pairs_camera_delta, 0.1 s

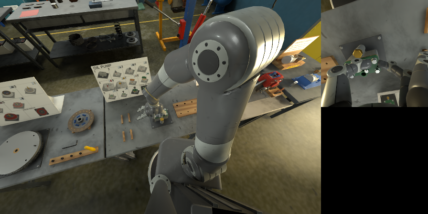R -40 67 778, 0 50 87, -100 -3 2, 14, tips 0 -19 158, 30 121 161, 0 18 161, -30 124 157. Base. Head 8 60. Camera 792, 0 -50 -87

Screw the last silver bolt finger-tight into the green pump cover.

position x=+0 y=+0 z=-1 rotation rx=+0.0 ry=-0.7 rz=-1.3 grip=-5 thumb thumb_x=+0 thumb_y=+4 thumb_z=+0 index index_x=+0 index_y=+4 index_z=-4 middle middle_x=+0 middle_y=-5 middle_z=-1 ring ring_x=+0 ring_y=+0 ring_z=+0 | base forward=+0 left=+0 turn_left=+0.0 | head pan=+0.0 tilt=-0.1
